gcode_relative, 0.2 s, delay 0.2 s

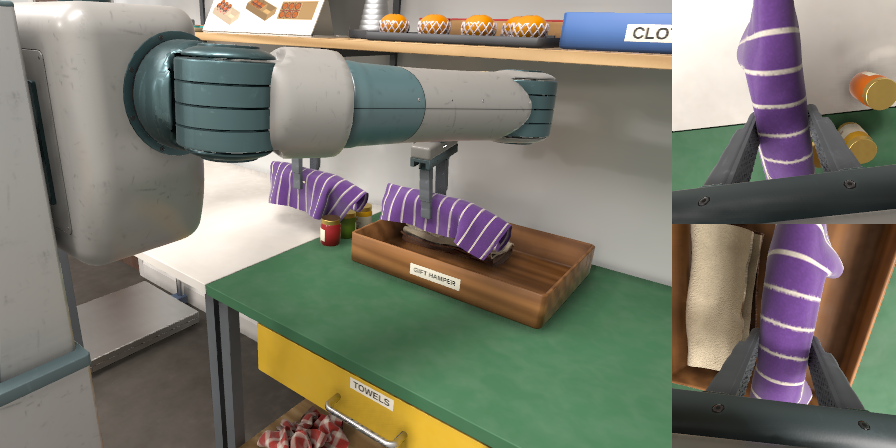R 735 -139 144, 14 -1 -99, -99 -1 -14, 54. L 696 220 140, 0 -1 -100, 100 1 0, 53. Base. Camera -282 -663 529, 73 58 -36, 63 -78 3

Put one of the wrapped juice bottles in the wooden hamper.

T1 G91 G1 X0.1 Y-0.8 Z-0.2 A0.0 B0.0 C0.0 S46.1
T2 G91 G1 X0.1 Y-0.7 Z0.1 A0.0 B0.0 C0.0 S45.2
M100 (base) 0.9 -52.0 0.1
